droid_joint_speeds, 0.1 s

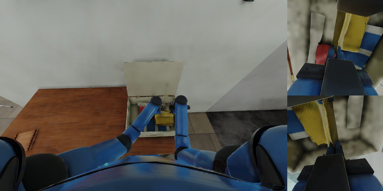R joints 8 4 108 2 -102 -97, 480 -263 121, 16 2 -99, 99 0 16, 9. L joints -41 22 83 2 -91 -50, 482 -140 121, 16 -17 -97, -99 1 -16, 10. Torso joints 756. Base. Camera 104 -3 873, 60 -2 -80, -4 -100 0

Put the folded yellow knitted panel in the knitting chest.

[-0.03, 0.10, -0.29, -0.04, 0.10, 0.02, 0.95, 0.07, 0.10, -0.32, 0.07, 0.15, -0.06, 0.94, 0.000, 0.000, 0.000, 0.00]
